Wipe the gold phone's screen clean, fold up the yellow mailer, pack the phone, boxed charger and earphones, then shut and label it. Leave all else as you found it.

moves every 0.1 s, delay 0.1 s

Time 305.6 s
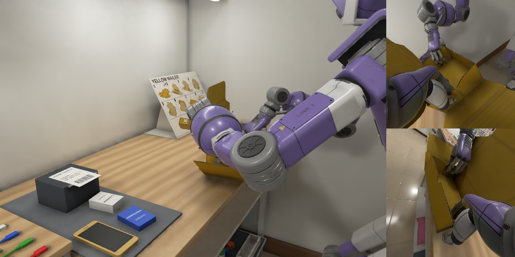C516 R562602523505599510409509458042t515521624i521574626m504582626r487601622e648579537 L525598477500600501449501414000t516459623i522447626m505449623r488450620e537559390

R497500504498491502500t500507500i500494500
R497501504499490501500t500502500i500501500
R497501504499490501500t500502500
R497501503498491501500t500503499i500493499m500498500
R496501503498491501500t502517495i499484497m500494499r500498500
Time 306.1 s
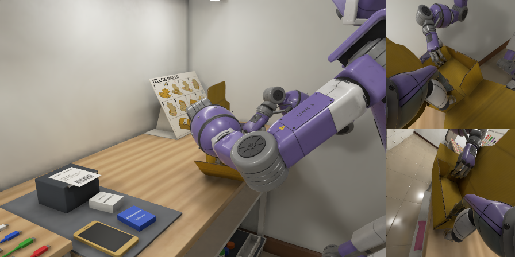C516 R561602524500600508418505443034t515528624i521570626m504584626r487601622e648577541 L525598477500600501449501414000t516459623i522447626m505449623r488450620e537559390

R496501503499491500500t503529488i499477493m500489498r500495501
R497500503499491500500t504531484i499476490m500489497r500494501
R497500502499490500500t503525487r500495501
R496500501499490499500t503525488i498476491m500494499r500496500
R496500500498491499500t503523489i498477491
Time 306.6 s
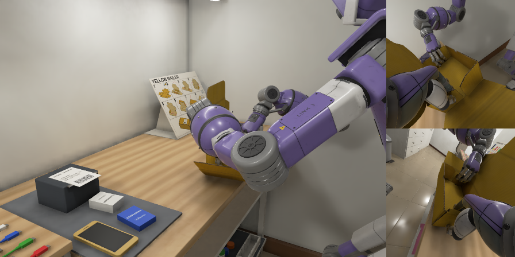C516 R560602526499600505430503429010t516542620i522561625m504571623r487595623e645575543 L525598477500600502449501414000t516459623i522447626m505449623r488450620e537559390

R496500500498491500500i499476491r500497499
R496500499499490500500t503522490i499478491m500497500r500497499
R496501499499490499500t501518493i491484494m500500501
R496501499499490499500t501512496i492487495m500502501r500497500
R496500499499490500500t504507498i498489496m500505501
